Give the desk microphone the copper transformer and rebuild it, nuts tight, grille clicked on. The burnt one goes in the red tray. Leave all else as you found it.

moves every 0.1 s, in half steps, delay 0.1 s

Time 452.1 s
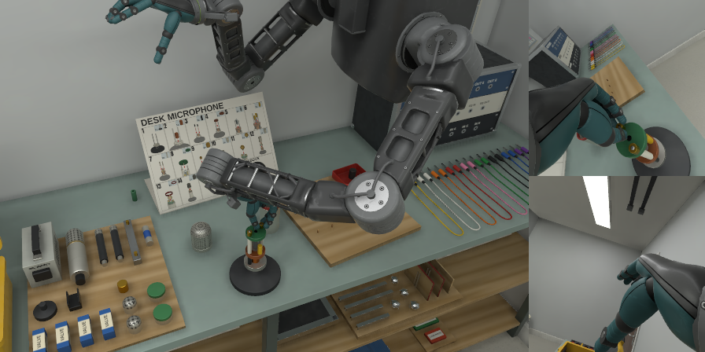C538 R438595478443557440441422481096t515488623i521606624m504606625r487607622e488656571 L502706461500600500417500444011t516466625i524441626m507441625r490457556e557644410

L501500497500388500500t499503499i499496499m500497500r500503507
L501500497500384500500r500502507
L502502499502384499500r500501505
L501500497503384501500
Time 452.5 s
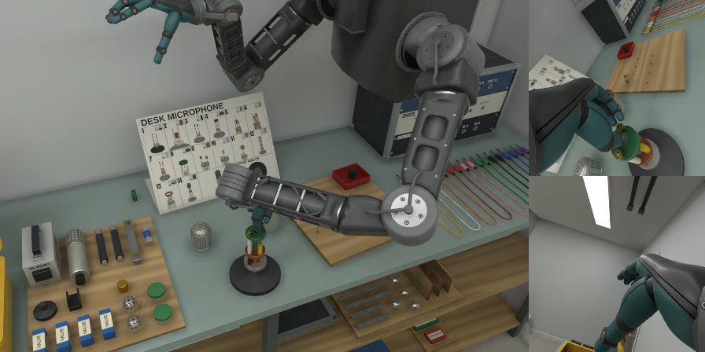C538 R439595478443557440441422481096t515488623i521606624m504606625r487607622e488656572 L502706460500600499471499404018t515470624i523437625m507437625r490460564e569645404

L501500497501386502500
L502500499501388502500r500500501
L500500500503392501500e585508499
L500500500503396501500
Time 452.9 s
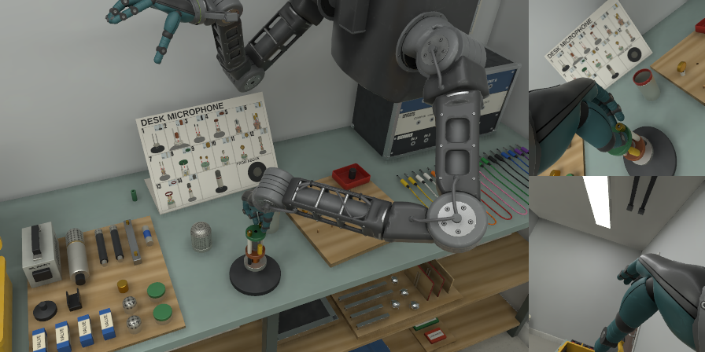C538 R439595478443557440441422481096t515488623i521606624m504606625r487607622e488656572 L502706460500600500548499412018t515470624i523437625m507437625r490460566e589645399

L501500502501398502500e568534532
L501498502499398503500
L501500502500396500500
L500500500500390500500
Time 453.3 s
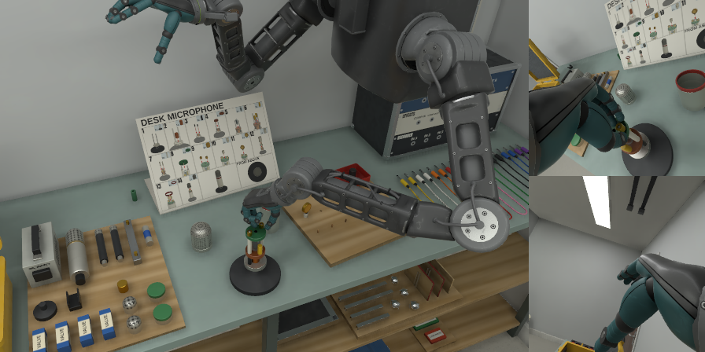C538 R439595478443557440441422481096t515488623i521606624m504606625r487607622e488656571 L503706460500600500593500464018t515470624i523437625m507437625r490460566e603651405

L499498498499386503500
L500498500498382501500
L499500498498382501500
L500500500498382501500
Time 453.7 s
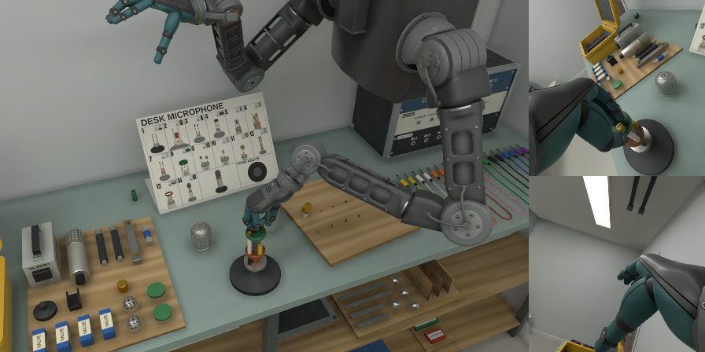C538 R439595478443557440441422481096t515488623i521606624m504606625r487607622e488656571 L503706460500600501591499540018t515470624i523437625m507437625r490460566e608666426

L500500500497382499500
L501500502499382498500e435530637
L499498503499394498500
L501500502497424499500
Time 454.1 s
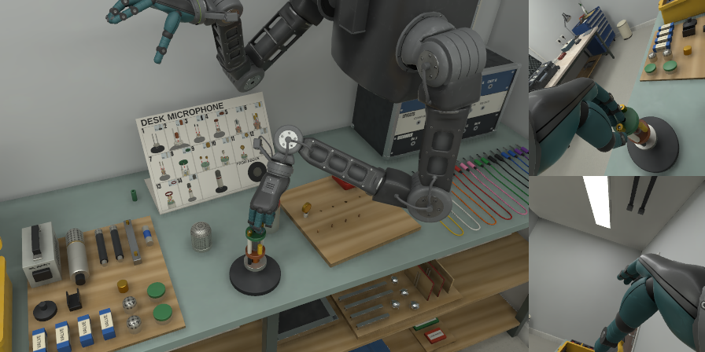C538 R438595478443557440441422481096t515488623i521606624m504606625r487607622e488656571 L503706460499600501534499594018t515470624i523437625m507437625r490460566e600676455

L501502502497456499500
L502504499499480498500
hold
L500500500
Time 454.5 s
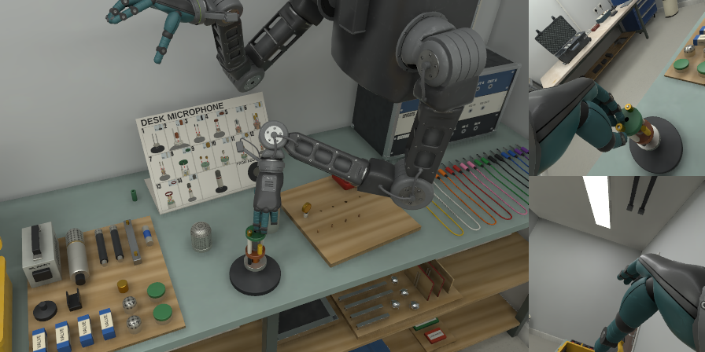C538 R439595478443557440441422481096t515488623i521606624m504606625r487607622e488656572 L503707460500600501506499600018t515470624i523437625m507437625r490460566e593677467

hold
Lt500498500i500502500m500503500
Lt500496500i500503500m500505500
hold
Lt500497500i500503500m500505500
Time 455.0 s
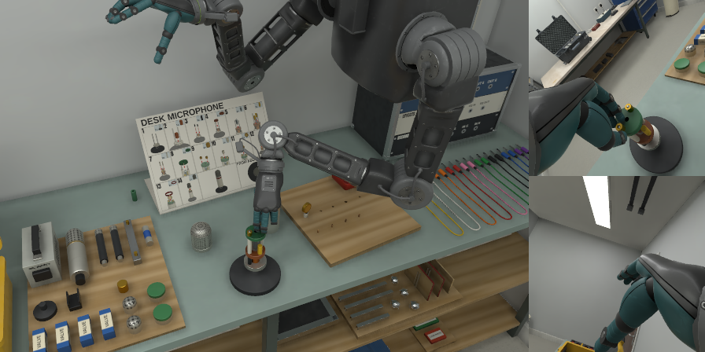C538 R439595478443557440441422481096t515488623i521606624m504606625r487607622e488656572 L503707461500600501507499600012t515467624i523439625m507441625r490460566e592677467

Lt500497500i500503500m500505500
Lt500497500i500503500m500505500
Lt500501500i500504500m500503500
Lm499500500
Li500504500
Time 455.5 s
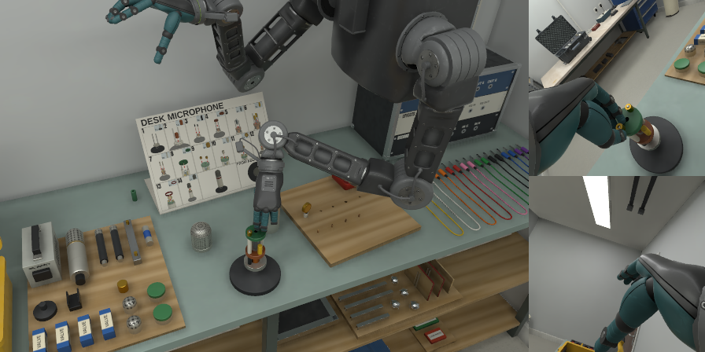C538 R439595478443557440441422481096t515488623i521606624m504606625r487607622e488656572 L503707460500600501507499600007t515466624i524443625m507445626r490460566e592677467

Lt500496499i500500499m500503499
Lt501491498i499502499m500505498r500500498
Lt501494499i499501500m500504499r500500497
L500500500500502500500t501494498i499502499m500504498
L499500498498534501500t501494498i499503498r500500497
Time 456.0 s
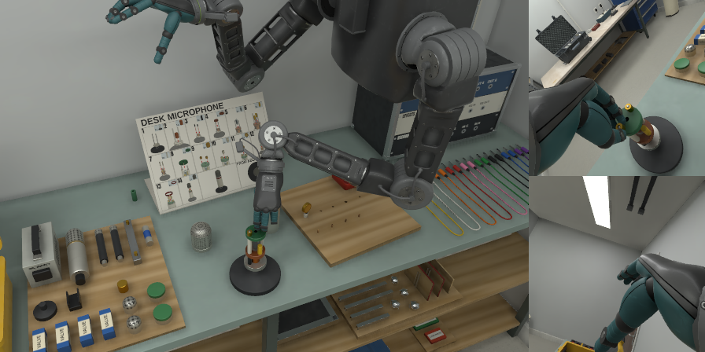C538 R439595478443557440441422481096t515488623i521606624m504606625r487607622e488656572 L503707461500600501507499600005t515465624i523443625m506446626r490460564e592677467

L499500498498576501500t501493498r500500497e550498419
L499500498500602500500i500503499
L499498498500610500500t499492498r500500497
L500498500500610500500t498491497i500504499e552462368
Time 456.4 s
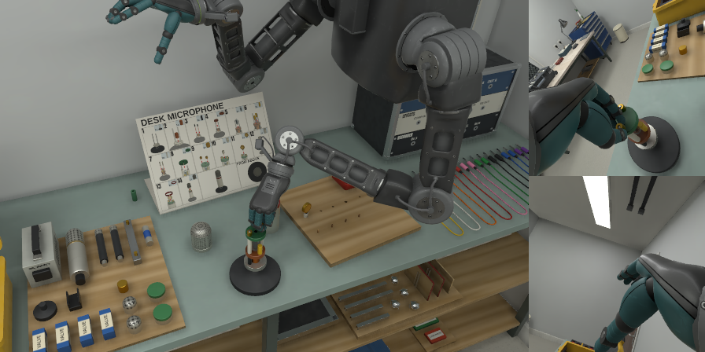C538 R439595478443557440441422481096t515488623i521606624m504606625r487607622e488656571 L503707460501600500563500577004t517465624i523444624m507448625r490459560e603675448

L500498500500610500500t498490497m499504498r500499497
L498498501500610500500m499505498
L498500501500612500500r500499498
L498500501500612500500r500499498
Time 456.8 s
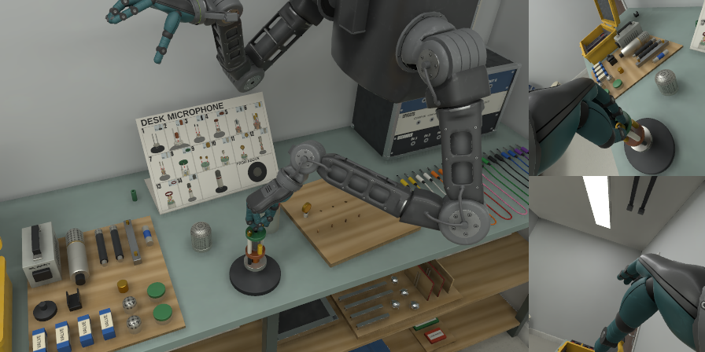C538 R439595478443557440441422481096t515488623i521606624m504606625r487607622e488656572 L503707460501600499598499521003t516463624i524444625m506447625r490459557e608667428

L498500501502610499500
L500498500504606499500
L500500500504602499500
L498500501502600499500
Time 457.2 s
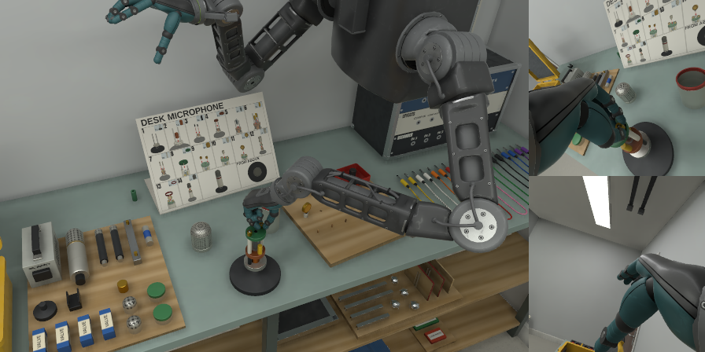C538 R438595478443557440441421481096t515488623i521606624m504606625r487607622e488656572 L503707460500600499581499441003t516463624i524444625m506447625r490458556e600649403

L498500501502600499500
L498498501502602499500
L498498501502606499500
L498498501500610500500
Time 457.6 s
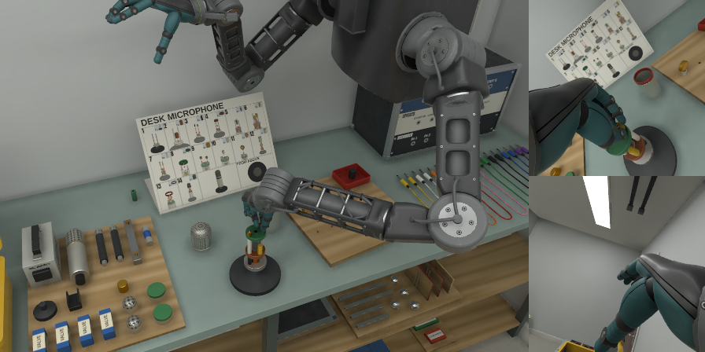C538 R439595478443557440441421481096t515488623i521606624m504606625r487607622e488656571 L502707460500600499523499403003t516463624i524444625m506447625r490458556e585646400

L501498502500612500500
L501498502499610498500
L500500500499610498500
L500500500499610498500
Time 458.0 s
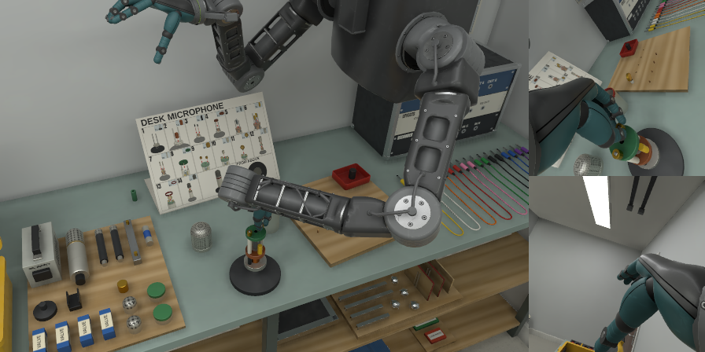C538 R438595478443557440441421481096t515488623i521606624m504606625r487607622e488656571 L502707460500600500457499410003t516463624i524444625m506447625r490458556e571646404

L501500502499610498500
L501498502499590498500e433478526
L500498500498550501500t497491497m500505497r500499500
hold
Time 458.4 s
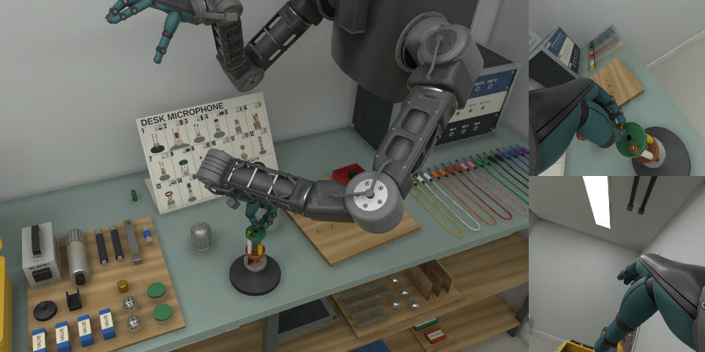C538 R438595478443557440441421481096t515488623i521606624m504606625r487607622e488656571 L502706460500600500410500457003t516464624i524444625m506447625r490458556e554644411

Lt497495498i499502499m500503498
hold
Lm500504498
hold
L500498500500498500500t499497499i500501500m500502499
L500498500500496500500t500499500i500501500m500501500
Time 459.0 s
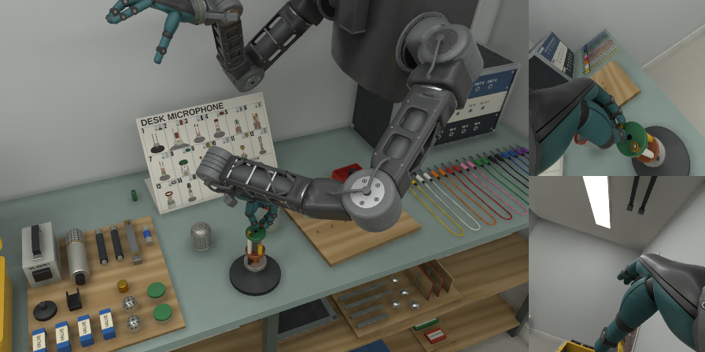C538 R439595478443557440441422481096t515488623i521606624m504606625r487607622e488656572 L502707460500600499409499459004t515464624i524444625m506447625r490457556e553643411

L500498500500492500500t500502500i500498500m500498500
L500498500500490500500t500504500i500496500m500496500
L499498498500472500500t500504500i500495500m500496500
L499498498500434500500t500502500i500497500m500497500
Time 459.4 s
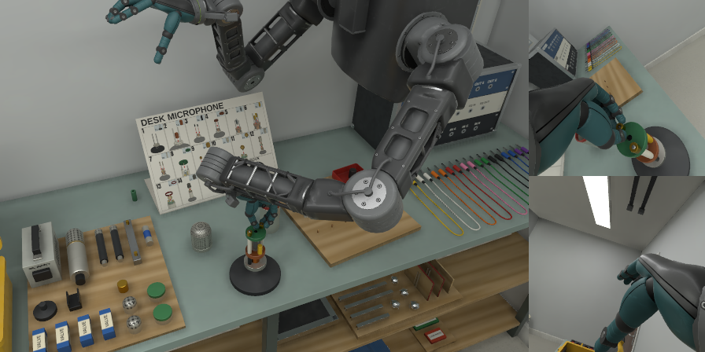C538 R439595478443557440441422481096t515488623i521606624m504606625r487607622e488656572 L502706460500600499412499453010t515467624i524441625m506444625r490457556e555643410

L501500497500402500500i500499500m500494500r500501502
L503500497502386499500i500499500r500502506e591508459
L502500499503384501500t500501501r500503507
L502500499501384502500r500502506
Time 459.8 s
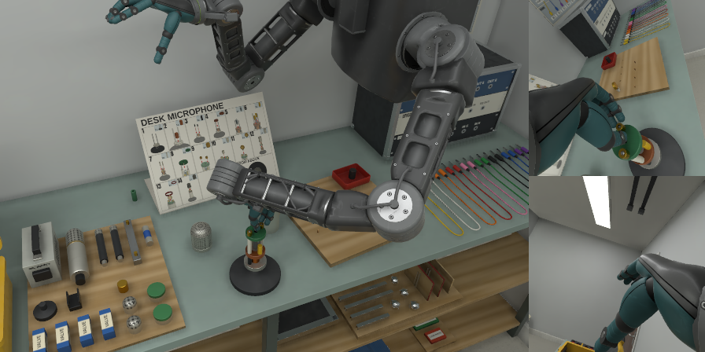C538 R439595478443557440441422481096t515488623i521606624m504606625r487607622e488656572 L502706460501600499460499408015t515468624i524438625m506438625r490459559e571645403

L502502499501386502500t500501500r500501505
L502502499501386502500
L501500502501390502500
L501498502501396502500e582514507
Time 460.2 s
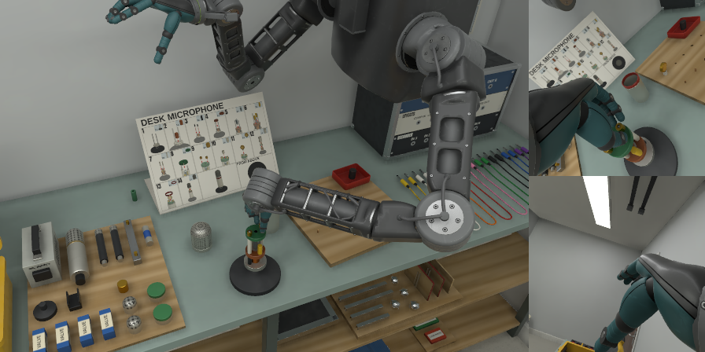C538 R439595478443557440441422481096t515488623i521606624m504606625r487607622e488656572 L502706459501600499528498404017t515469624i524438625m506437625r490460565e586644399

L501500502501402504500i500499501
L501502502501402504500
L501500502501400502500e557552553
L499498503501394502500
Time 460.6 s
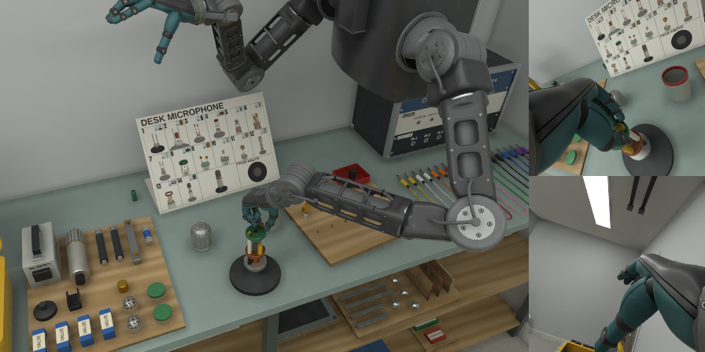C538 R439595478444557440441422481096t515488623i521606624m504606625r487607622e488656572 L503706460501600500583499445017t515469624i524437626m506437625r490460566e600648402

L501500502499388503500
L500498500499384503500
L500498500498382501500
L500500500498382501500e478572643
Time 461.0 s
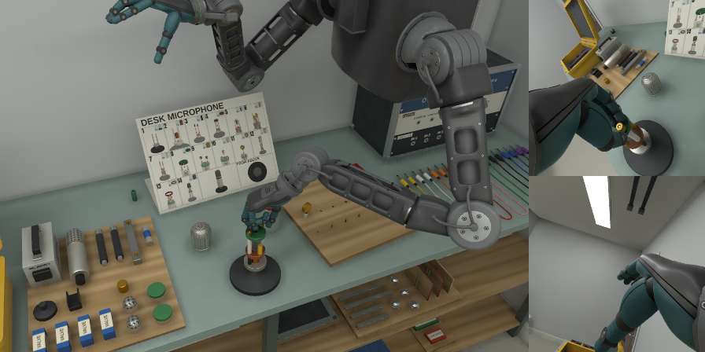C538 R439595478443557440441422481096t515488623i521606624m504606625r487607622e488656572 L503706460500600501596500527017t515469624i524437626m506437625r490460566e608667428

L501500502498384501500
L501500502498384501500
L500500504499384498500e431528634
L500500504499402498500
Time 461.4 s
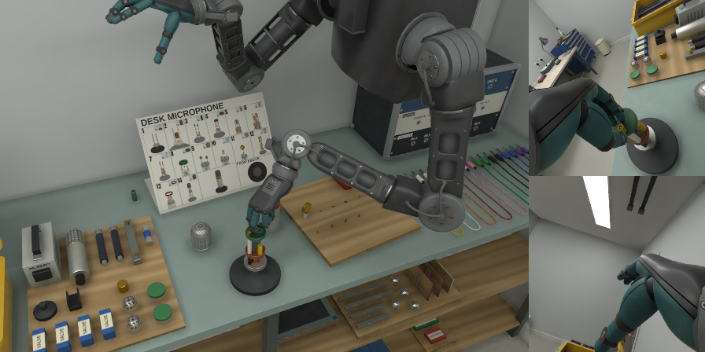C538 R439595478443557440441422481096t515488623i521606624m504606625r487607622e488656571 L503706460499600500556500583017t515469624i524437626m506437625r490460566e602675449

L499500503497432499500
L501502502497464499500
L501502502
hold
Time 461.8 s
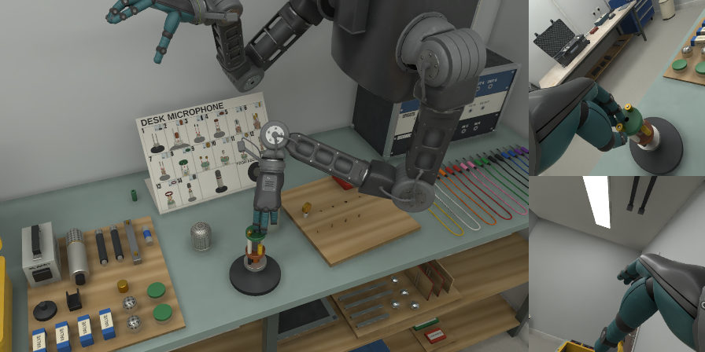C538 R439595478443557440441422481096t515488623i521606624m504606625r487607622e488656571 L503707461500600499507501600017t515469624i524437626m506437625r490460566e592677465

hold
hold
Lt500496500i500506500m500505500
hold
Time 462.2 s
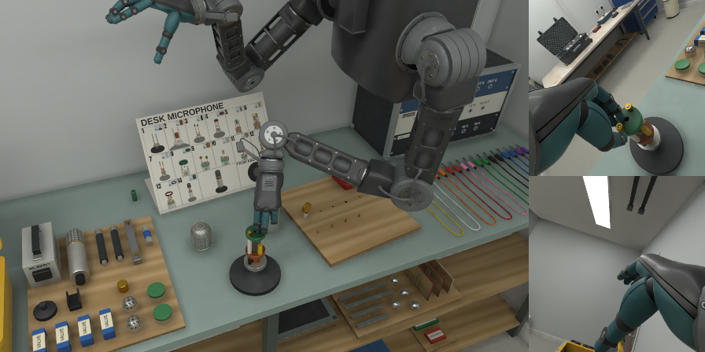C538 R439595478443557440441422481096t515488623i521606624m504606625r487607622e488656571 L503707461500600499507501600017t515469624i524437626m506437625r490460566e592677465

Lt500496500i500507499m500506499
Lt500496500i500507499m500506499
Lt500496500i500505500m500505500
Lt500501500i499501500m500504501
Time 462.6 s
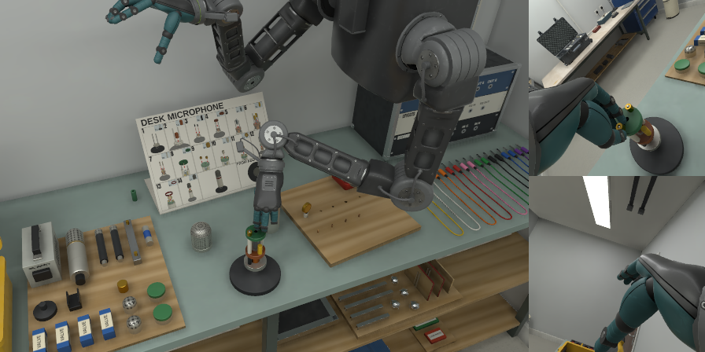C538 R439595478443557440441422481096t515488623i521606624m504606625r487607622e488656571 L503707461500600499507501600006t515465624i524444626m506445625r490460566e592677465

Lt500498499i499502499m500500499
Lt501493498i499504498m500501498r500500499
Lt501488497i499507498m500503498r500500497
Lt501488496m500504498
L500500500500510500500i498507498m499505498r500500497
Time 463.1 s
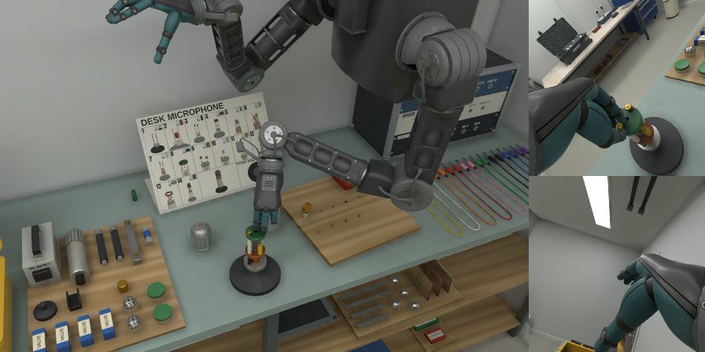C538 R439595478443557440441422481096t515488623i521606624m504606625r487607622e488656571 L503707461500600499507501600004t515464624i524445626m506445625r490460565e592677465

L499500498500546500500i498508497r500500497
L499500496500584500500e555492408
L500500496500606500500t502491498i498506498r500500497
L501500497500610500500t502489497i498506498r500499497
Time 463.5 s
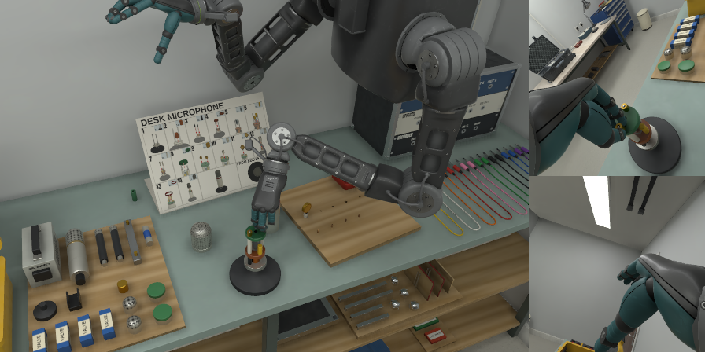C538 R439595478443557440441422481096t515488623i521606624m504606625r487607622e488656571 L503707461500600499535501594002t515464624i524446626m505447624r490460561e598677457

L500500500500610500500e549458365
L499500498500610500500t500488496m500502499r500499498
L499500498502612499500i498508497r500499498
L498500501502612499500
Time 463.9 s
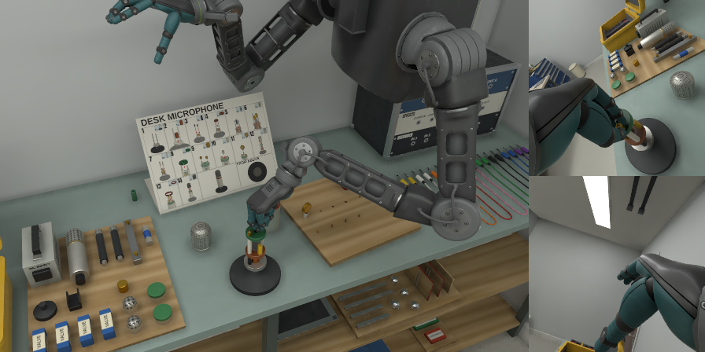C538 R439595478443557440441422481096t515488623i521606624m504606625r487607622e488656572 L503707460500600499590500543002t516464624i524445626m505447624r490459558e607669431

L498500501502612499500
L500500500502610499500t501489497r500498499
L500500500503604501500
L500500500503598501500
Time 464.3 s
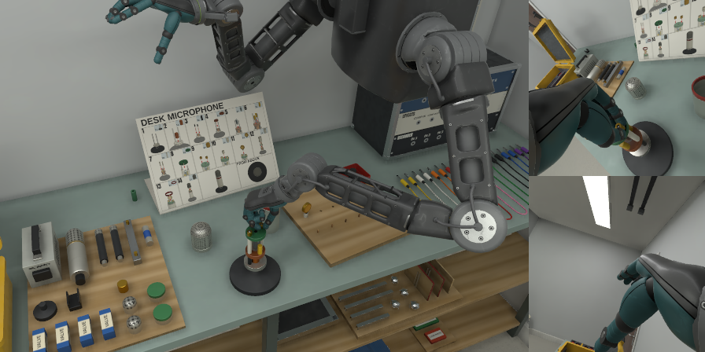C538 R439595478443557440441421481096t515488623i521606624m504606625r487607622e488656571 L503707460500600499595499467002t515463624i524445626m505447624r490458556e604653407

L498500501502596499500
L498500501501598497500
L498500501502602499500
L498500501502608499500
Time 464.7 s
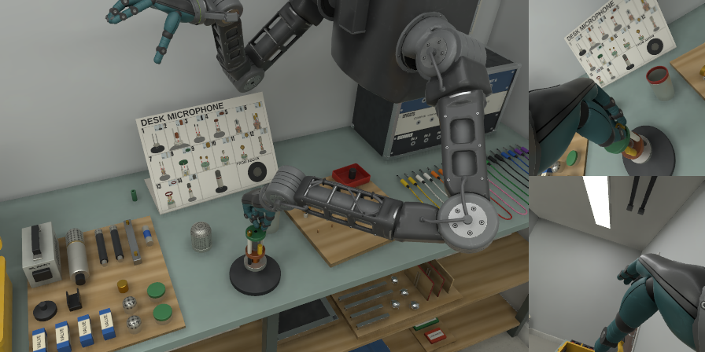C538 R439595478443557440441421481096t515488623i521606624m504606625r487607622e488656571 L502707460500600500546500411002t515463624i524445626m505447625r490456555e588644399

L498500501500610500500
L498500501500610500500
L498500501500610500500
L499500503500612500500
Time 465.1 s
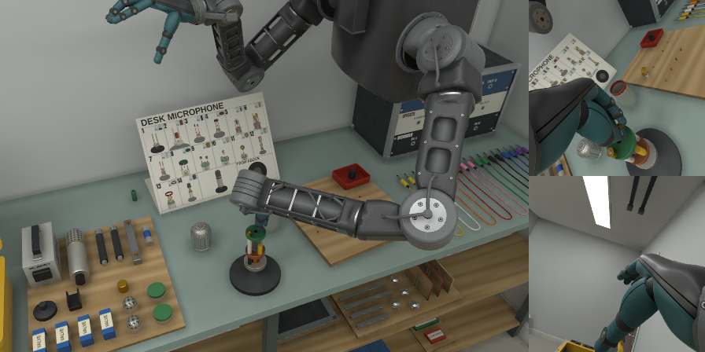C538 R439595478443557440441421481096t515488623i521606624m504606625r487607622e488656571 L502707460500600501472501404002t515463624i524445626m505447625r490456555e570645404

L499500503498612501500
L499500503498610501500
L499500503497582499500t500489496
L498500501497542499500
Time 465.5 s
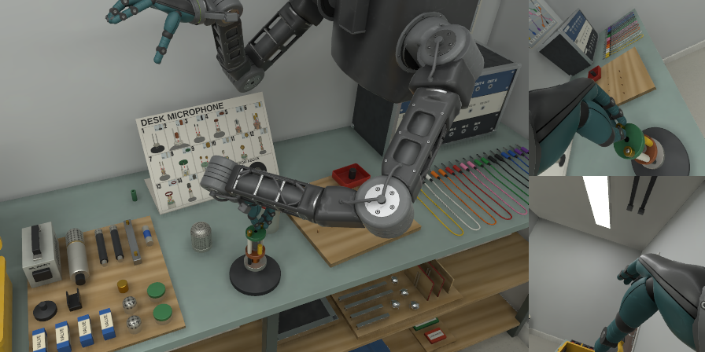C538 R439595478443557440441421481096t515488623i521606624m504606625r487607622e488656571 L502707460500600501418500443002t515463624i524445626m505447624r490456555e557644409

L500500500
hold
hold
L500500500500496500500t500493498i499506498m500502499
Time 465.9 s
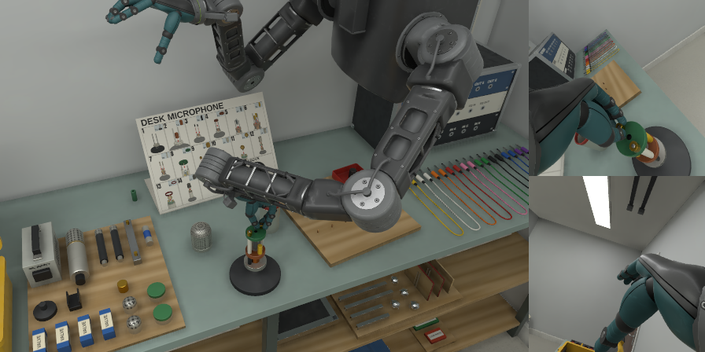C538 R439595478443557440441422481096t515488623i521606624m504606625r487607622e488656571 L502707460500600500409500459002t515463624i524445626m505447624r490456555e553643411

L500500500500494500500t500498500i500502500m500501500
L500498500500492500500t500501500i500499500m500499500
L500498500500484500500t500503500i500496500m500496500
L500498500500448500500t500505500i499493500m500494500
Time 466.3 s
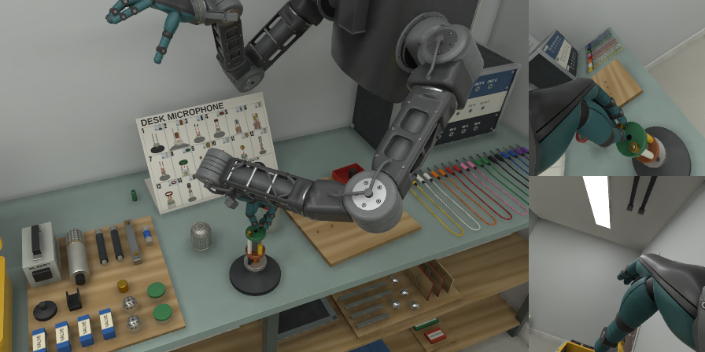C538 R439595478443557440441422481096t515488623i521606624m504606625r487607622e488656571 L502706460500600500411500455005t515465625i524444626m505446625r490456555e554644411

L500498500500412500500t500507500i500491499m500492500r500502504
L501498497500390500500t500503500i499494499r500503506e583508460
L501500497500384500500i500498499m501497500r500502507
L501500497500384500500i500501500r500501506
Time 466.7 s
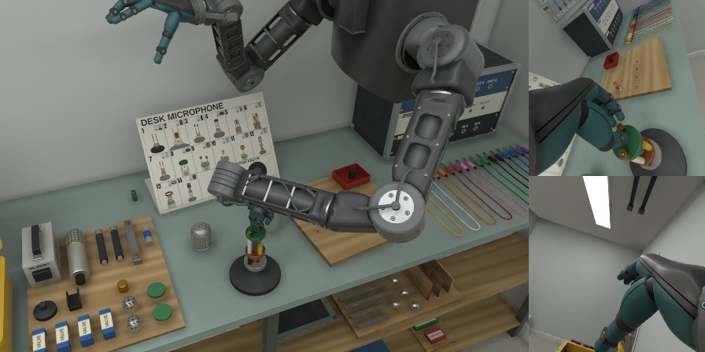C538 R439595478443557440441422481096t515488623i521606624m504606625r487607622e488656572 L502706460500600500453500412019t515470624i524435625m505438625r490459560e564645406

L502502499500384500500r500501505
L502500499501386502500
L502500499501388502500
L501500502503394501500e585506499
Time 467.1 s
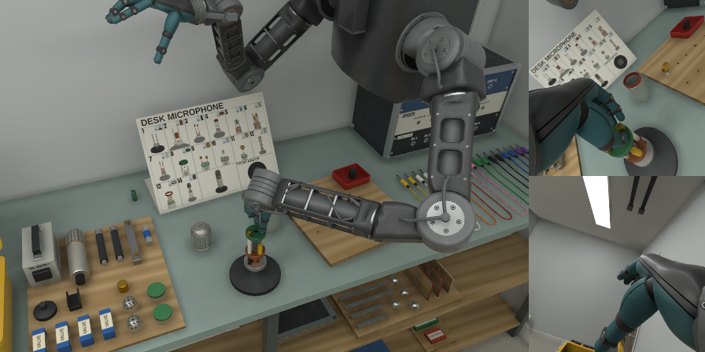C538 R439595478443557440441422481096t515488623i521606624m504606625r487607622e488656572 L502706459501600499530499405017t515469624i524437625m506437625r490460566e584645400

L501500502503396501500e578524519
L501500502501398502500
L501500502499398503500
L499498503499396503500
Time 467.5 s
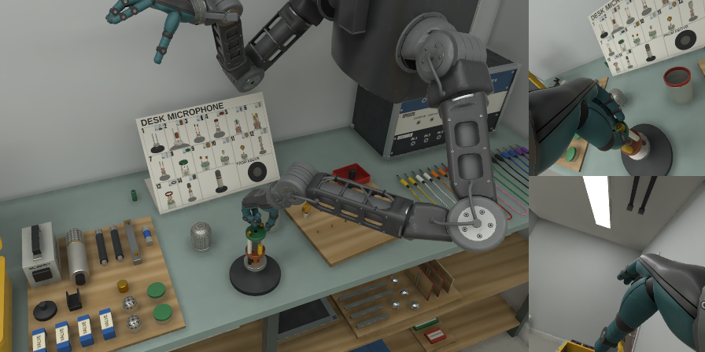C538 R439595478444557440441422481096t515488623i521606624m504606625r487607622e488656571 L503707460501600501590499456017t515469624i524437625m506437625r490460566e602651404

L499498503498390501500
L500498500498386501500
L500498500498384501500
L500500500498382501500
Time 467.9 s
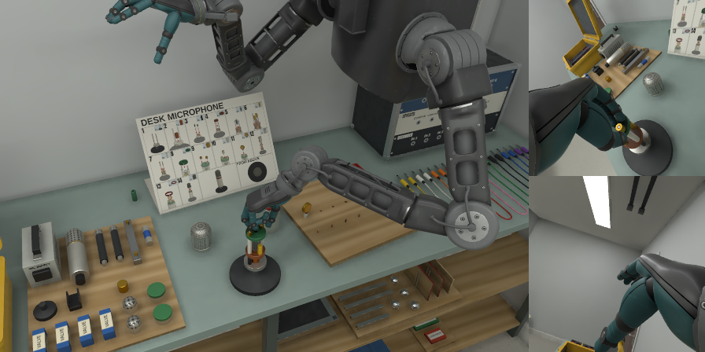C538 R439595478443557440441422481096t515488623i521606624m504606625r487607622e488656571 L503707460501600501598499521017t515469624i524437625m506437625r490460566e607662419

L500500500498382501500
L501500502497382499500
L501500502499382498500
L499500503499394498500e433516616
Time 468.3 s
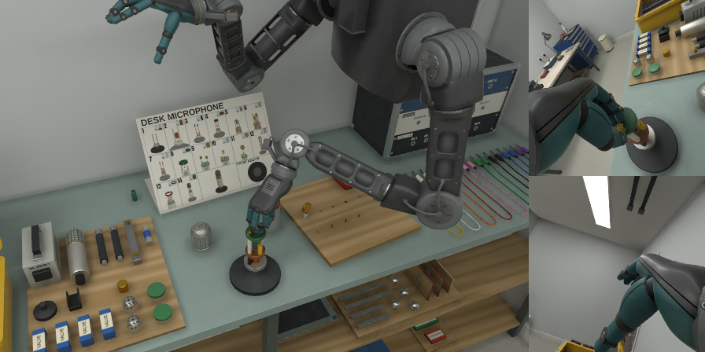C538 R439595478443557440441422481096t515488623i521606624m504606625r487607622e488656571 L503707460500600501552499585017t515469624i524437625m506437625r490460566e603675448

L499500503497424499500
L500500500497456499500
L503502501499480498500
L501502502499494498500
